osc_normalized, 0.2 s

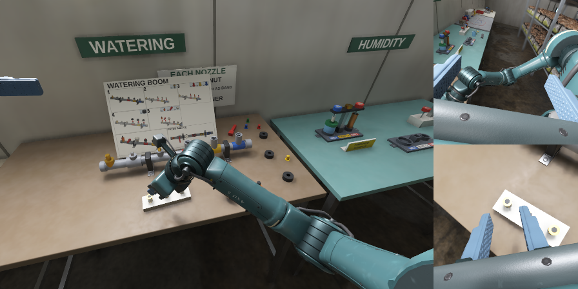R 525 26 117, 47 47 -75, 73 -68 2, 36. L 362 141 449, -8 -99 -7, -100 8 0, 110. Base. Camera 113 -24 548, 77 -22 -60, -28 -96 0

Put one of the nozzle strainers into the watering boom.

[0.059, 0.065, -0.154, -0.033, 0.059, -0.020, 0.35, 0.000, 0.000, 0.000, 0.000, 0.000, 0.000, -1.00, 0.000, 0.000, 0.000]
